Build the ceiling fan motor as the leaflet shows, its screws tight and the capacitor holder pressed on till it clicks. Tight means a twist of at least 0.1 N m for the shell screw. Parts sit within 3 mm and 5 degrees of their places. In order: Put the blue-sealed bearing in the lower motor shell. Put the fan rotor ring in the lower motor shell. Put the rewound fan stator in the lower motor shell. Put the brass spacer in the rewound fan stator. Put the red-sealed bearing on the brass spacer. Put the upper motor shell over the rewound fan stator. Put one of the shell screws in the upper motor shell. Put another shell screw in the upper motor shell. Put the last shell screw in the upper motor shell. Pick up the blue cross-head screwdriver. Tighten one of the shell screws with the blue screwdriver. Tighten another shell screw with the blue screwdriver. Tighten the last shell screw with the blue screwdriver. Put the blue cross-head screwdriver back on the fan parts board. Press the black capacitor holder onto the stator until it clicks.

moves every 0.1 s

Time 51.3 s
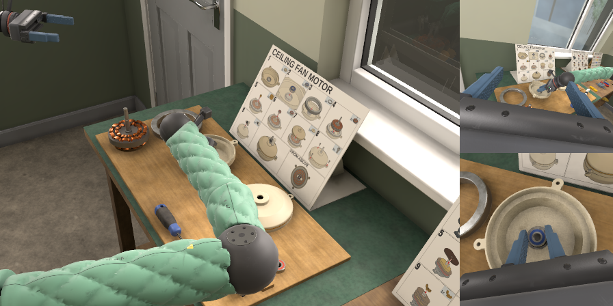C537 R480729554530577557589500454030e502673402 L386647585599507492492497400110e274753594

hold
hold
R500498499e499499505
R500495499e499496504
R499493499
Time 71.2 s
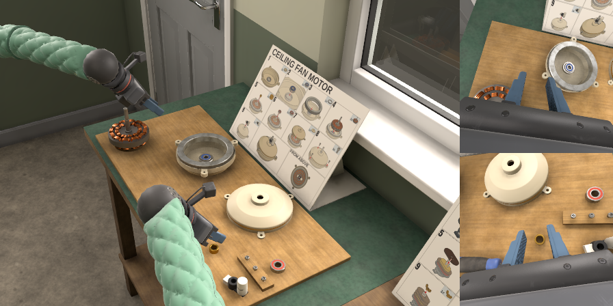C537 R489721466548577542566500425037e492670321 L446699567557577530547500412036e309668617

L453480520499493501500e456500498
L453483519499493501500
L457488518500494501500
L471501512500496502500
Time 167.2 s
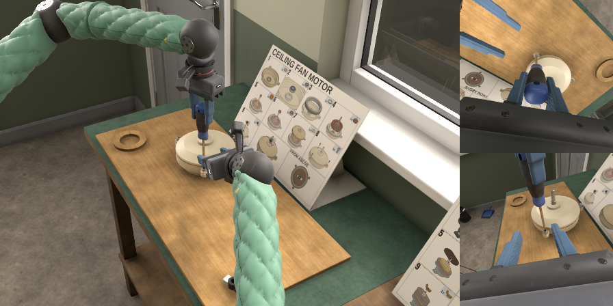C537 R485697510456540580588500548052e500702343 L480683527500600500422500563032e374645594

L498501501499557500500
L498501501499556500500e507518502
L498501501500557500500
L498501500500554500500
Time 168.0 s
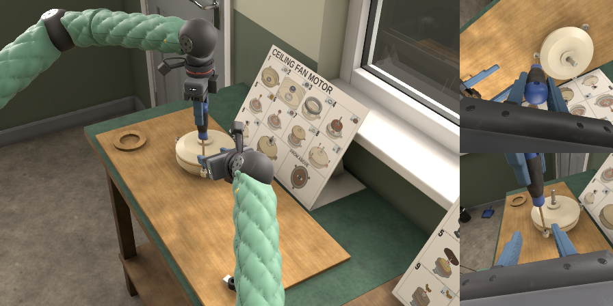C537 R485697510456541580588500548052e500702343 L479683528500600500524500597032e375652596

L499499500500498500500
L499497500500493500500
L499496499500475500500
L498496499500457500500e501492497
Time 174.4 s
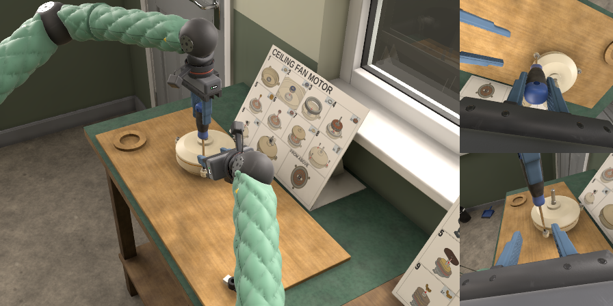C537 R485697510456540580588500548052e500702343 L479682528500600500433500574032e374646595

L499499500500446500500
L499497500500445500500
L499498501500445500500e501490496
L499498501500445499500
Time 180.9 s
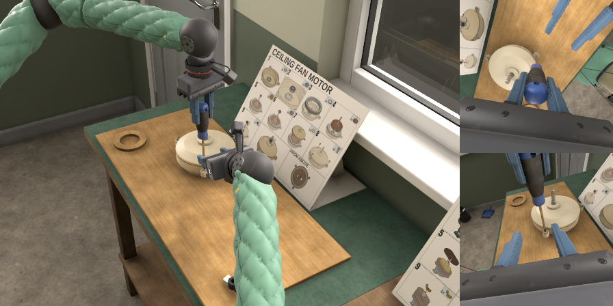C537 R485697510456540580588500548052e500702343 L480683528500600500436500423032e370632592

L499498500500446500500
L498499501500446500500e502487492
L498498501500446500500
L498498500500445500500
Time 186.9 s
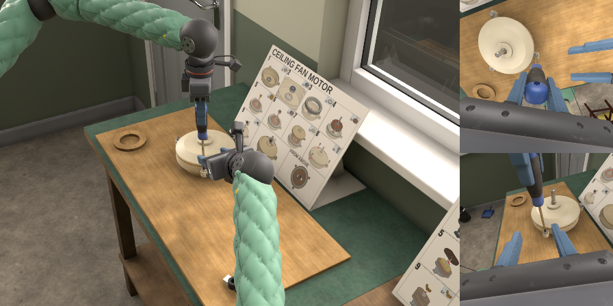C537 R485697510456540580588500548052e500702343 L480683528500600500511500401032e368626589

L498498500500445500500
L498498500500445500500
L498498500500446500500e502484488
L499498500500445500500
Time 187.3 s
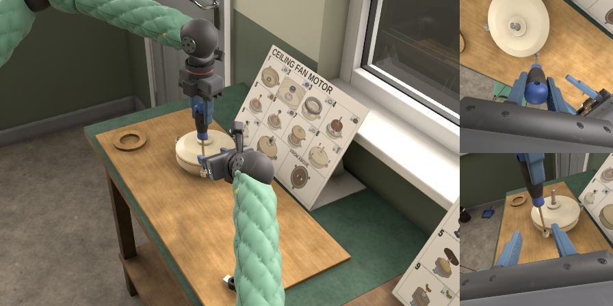C537 R485697510456540580588500548052e500702343 L479683528500600500579500439032e366617585

L498499500500448500500
L498501500500468500500
L499502500500492500500
L499502501500521500500e510512503
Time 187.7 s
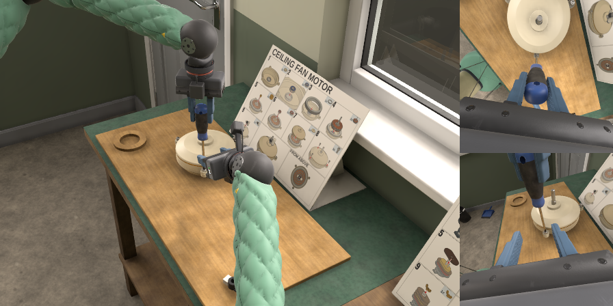C537 R485697510456540580588500548052e500702343 L479683528500600500598500482032e365612582

L499501501500543500500
L498501501500553500500
L499501501500555500500e510525511
L499501501499556500500
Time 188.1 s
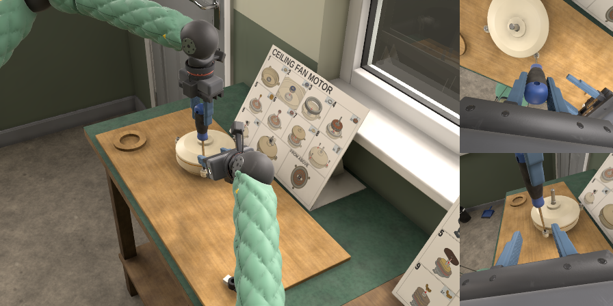C537 R485697510456541580588500548052e500702343 L480683528499600501563501422032e367620586

L499501501499555500500
L498501501500556500500e509524508
L498501501500556500500
L499501501500555500500e509522507
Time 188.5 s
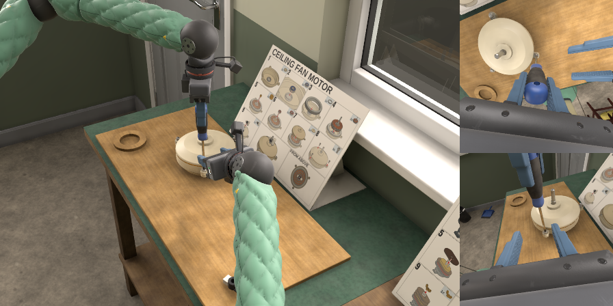C537 R485697510456540580588500548052e500702343 L480683528500600501488501401032e369628589

L499501501499557500500
L499501501499557500500e509522506
L498501500499556499500
L498501500500555499500
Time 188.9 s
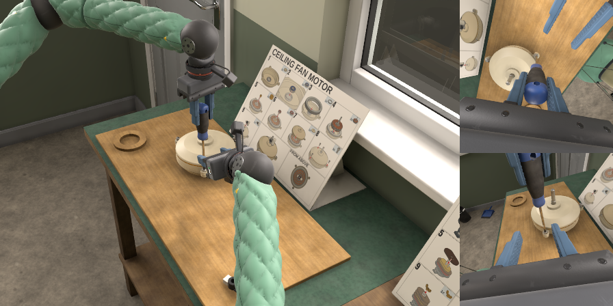C537 R485697510456541580588500548052e500702343 L480683528500600500419500441032e371635592

L499501500500557500500e509522504
L499501501499556500500
L499501500499556500500e508519503
L499501500499556500500
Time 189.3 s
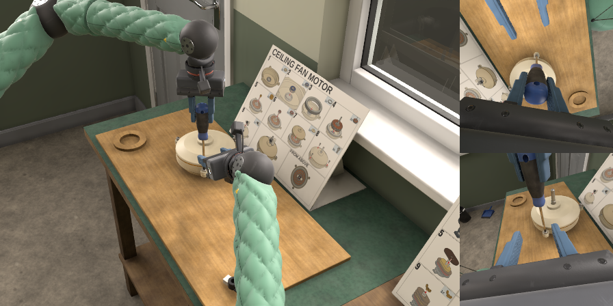C537 R485697510456540580588500548052e500702343 L480683528500600500400500509032e373641594

L498501500500556500500e508518502
L498501500499556500500
L498501500499555500500e507518502
L498501500499556500500
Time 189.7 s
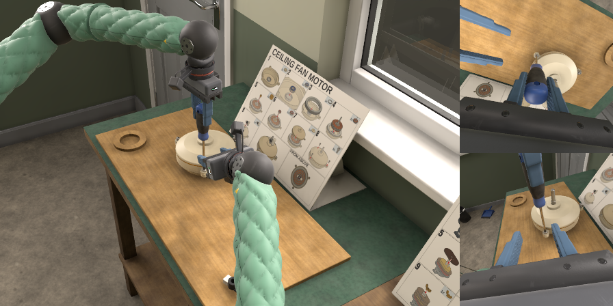C537 R485697510456540580588500548052e500702343 L480683528500600500446500584032e374646595

L498501500499557500500
L499501500500556500500e509517500
L499501500500551500500
L498501500500534500500
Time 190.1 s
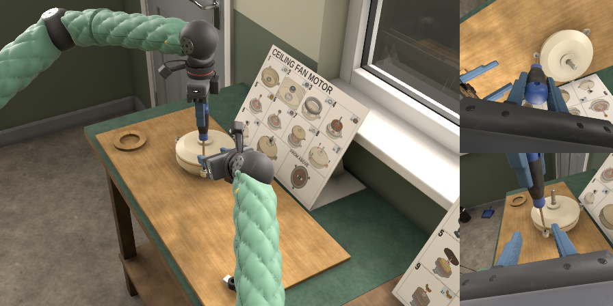C537 R485697510456540580588500548052e500702343 L480683528500600500523500597032e376652596

hold
L498501501499503500500
hold
hold
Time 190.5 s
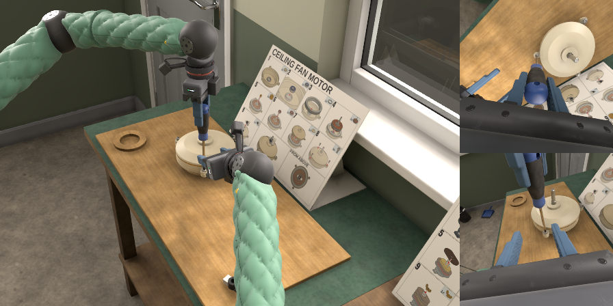C537 R485697510456540580588500548052e500702343 L480683528500600500534500594032e376653596

L499499500500498500500
L499497500500493500500
L498496500500475500500e501495498
L498496500500457500500e500490497
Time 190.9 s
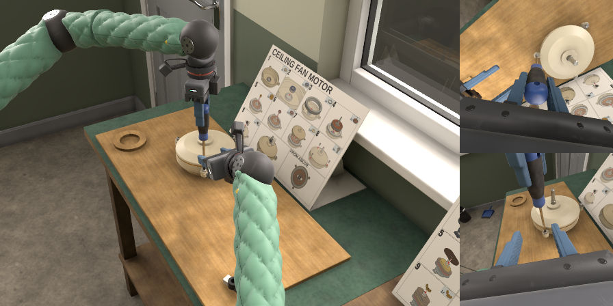C537 R485697510456540580588500548052e500702343 L480683528500600500518500598032e376651596

L498497500500447500500
L499498501500445500500
L499498501500446500500e501492497
L499499501500445500500
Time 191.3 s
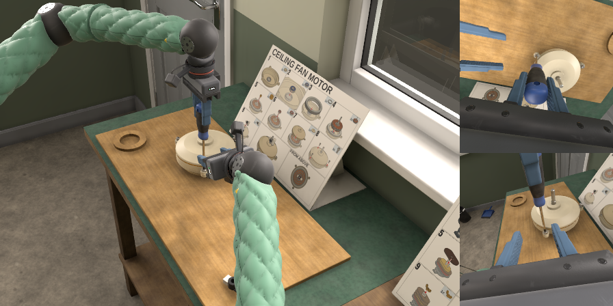C537 R485697510456540580588500548052e500702343 L480683528500600500442500581032e374646595

L498498500500446499500
L498498500500445499500e500490496
L498498501500446500500
L499498501500446500500e501489495
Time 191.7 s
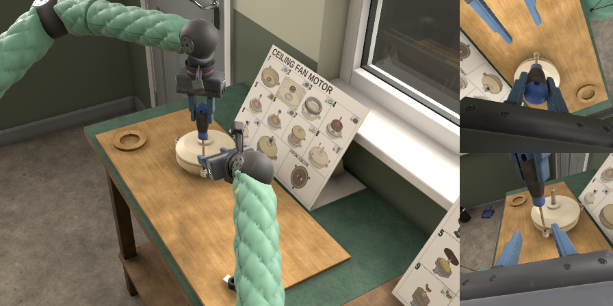C537 R485697510456540580588500548052e500702343 L480683528500600500401500514032e372640594

L499499501500445499500
L498498500500445499500e500488495
L498498500500447500500
L498498500500446500500
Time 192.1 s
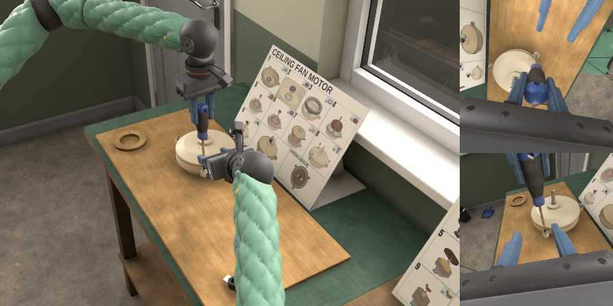C537 R485697510456540580588500548052e500702343 L480683528500600500421500438032e370634592

L498499500500445500500e502488493
L498498501500446500500
L498498500500446500500e501486492
L498498500500445499500
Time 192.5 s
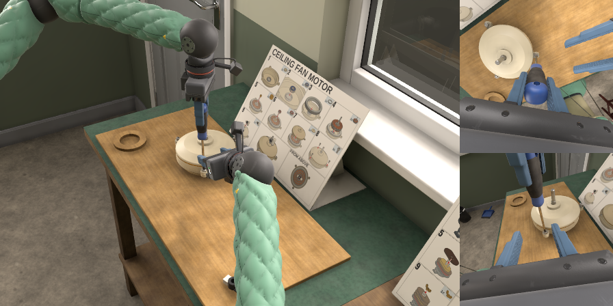C537 R485697510456540580588500548052e500702343 L479683528500600500491500400032e369627590

L499498500500445500500
L499498500500446500500e503485490
L499499500501446500500
L498498500500445500500
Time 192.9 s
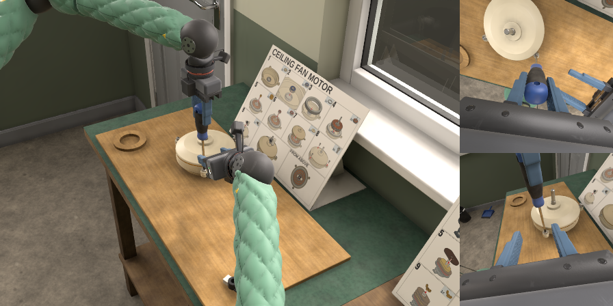C537 R485697510456540580588500548052e500702343 L480683528500600500566500425032e367619586

L498498500500446500500e502484488
L499498500500450500500
L499500500500469500500
L499502500500492500500
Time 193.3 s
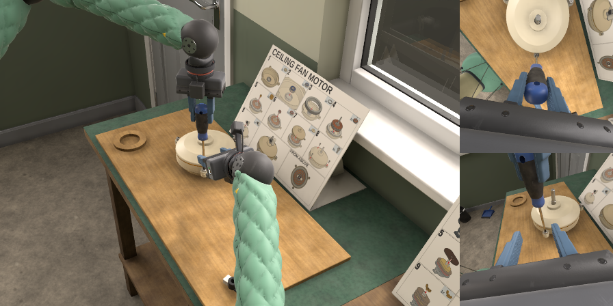C537 R485697510456540580588500548052e500702343 L480683527500600500598500483032e366612582

L498502501500519500500
L498501501500540500500e509520508
L498501501500549500500
L498501501500551500500
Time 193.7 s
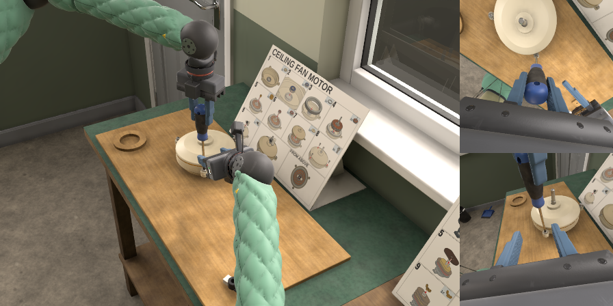C537 R485697510456541580588500548052e500702344 L479684528500600500580501440032e367617585

L499501501500551500500e510524510
L499501501499552500500
L499501501500553500500e509522508
L498501501500551499500
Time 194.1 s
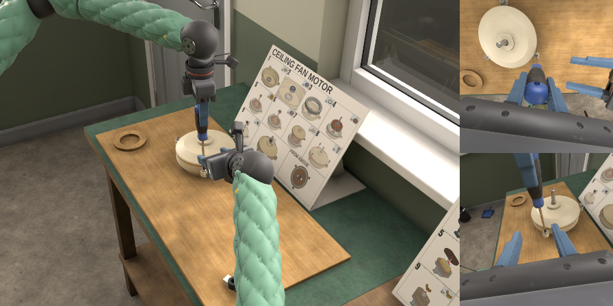C537 R485697510456541580588500548052e500702343 L479684528499600500517500401032e368625588

L499501501500552500500
L499501501500551500500e509520505
L499501501499552500500
L498501501499552499500
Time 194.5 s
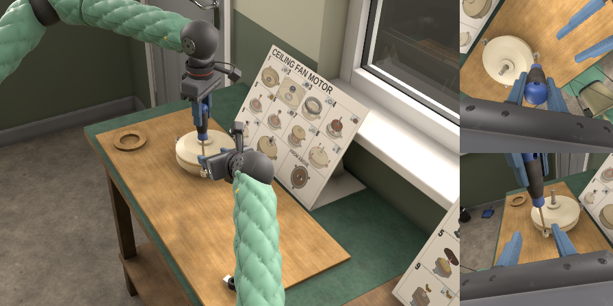C537 R485697510456540580588500548052e500702343 L480684528499600500452500412032e370632591

L499501501500551499500e508520505
L499501500500552500500
L499501500500551500500e509519503
L499501500499552500500
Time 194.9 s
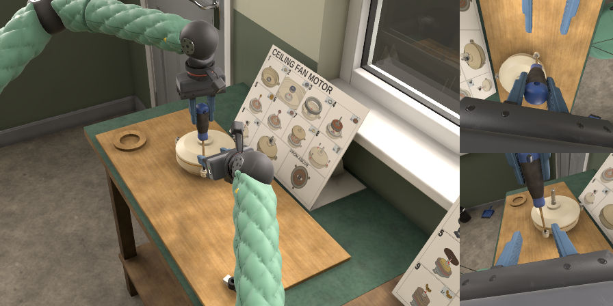C537 R485697510456540580588500548052e500702343 L480684528500600501403500478032e372638593

L499501500499553500500e507518503
L499501500499553500500
L499501500499553500500
L498501500499548500500e507517502
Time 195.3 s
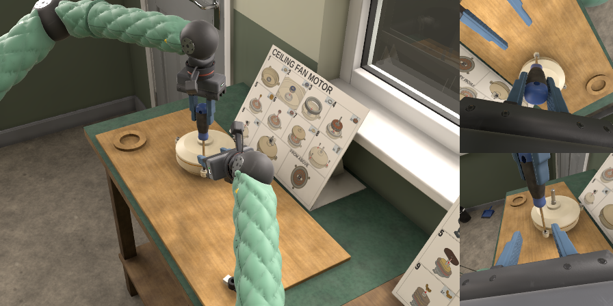C537 R485697510456540580588500548052e500702343 L480684528500600500414500550032e373644594

L498501500499532500500
L498501500500513500500
hold
hold
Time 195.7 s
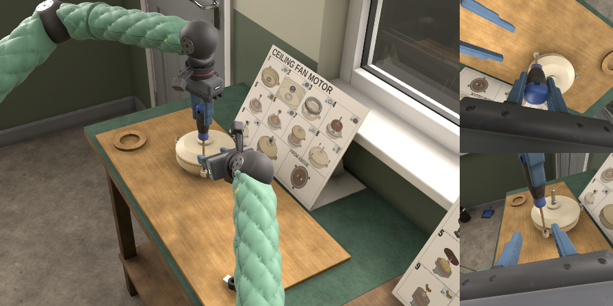C537 R485697510456540580588500548052e500702343 L480684528500600500430500571032e374645595

L499500500500495500500
L498499500500490500500
L498496500499491500500
L498491501
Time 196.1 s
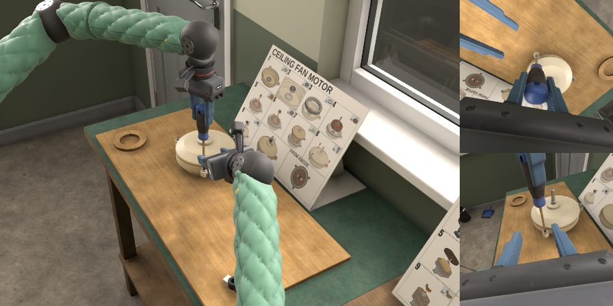C537 R485697510456540580588500548052e500702343 L480684528500600500424500565032e373645595

L499484501500496500500
L500479502500492500500
L503477508500487500500
L507478516500484500500
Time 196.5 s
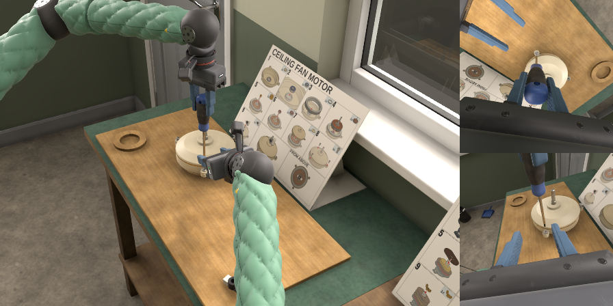C537 R485697510456540580588500548052e500702343 L480677529500600500418500557032e373641593

L513484525500482499500e505494495
L516492531500482499500e504498497
L519497536500482500500
L519499537501482500500
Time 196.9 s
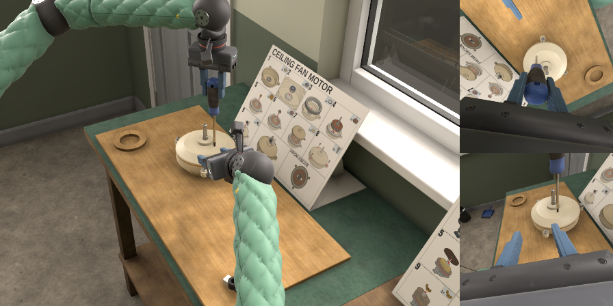C537 R485697510456541580588500548052e500702343 L488672542500600499405500531032e374639592

L520499538501481500500
L520499537500482499500
L520503536500483499500
L518508533501484499500e514506494
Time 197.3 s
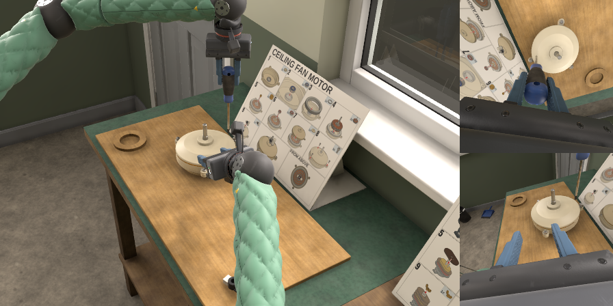C537 R485697510456541580588500548052e500702343 L497673558500600499400500504032e376640591

L511513521501489500500
L504514510
L500510503500499499500
hold
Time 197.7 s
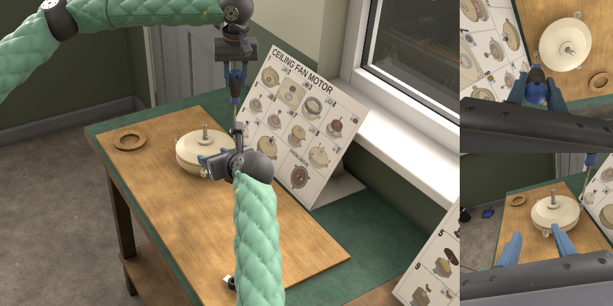C537 R485697510456540580588500548052e500702343 L501679564500600500400500494032e378642591

hold
hold
L499499500500479500500
L498499500500457500500
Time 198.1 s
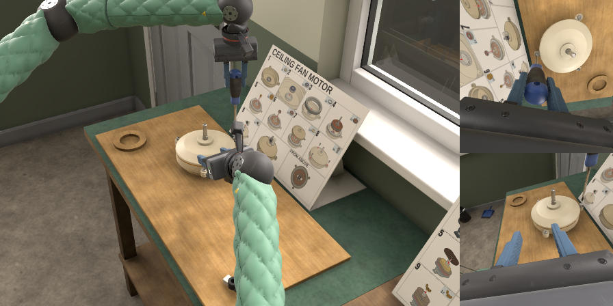C537 R485697510456541580588500548052e500702343 L501679564500600500400500490032e377642591

L498498500500450500500e505494494
L498498500500450500500
L498498500500449500500
L498498500500448500500
